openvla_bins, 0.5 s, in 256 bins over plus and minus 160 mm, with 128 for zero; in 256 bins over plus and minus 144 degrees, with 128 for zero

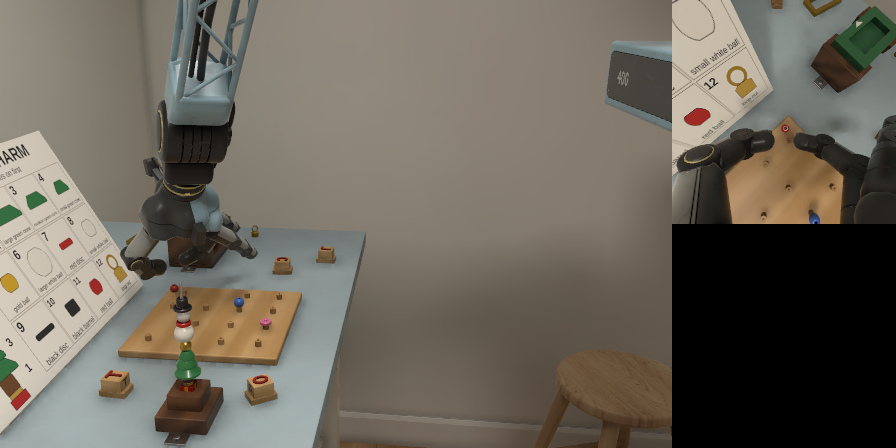R -260 67 1074, -26 67 69, 79 -26 55, 22, tips 0 -24 158, 30 125 157, 0 22 161, -30 124 157. Base. Camera 1261, 0 -95 -31

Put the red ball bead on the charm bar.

124 143 142 126 130 127 37 128 128 128 128 128 128 128 128 128 128 128 128 128 128 128
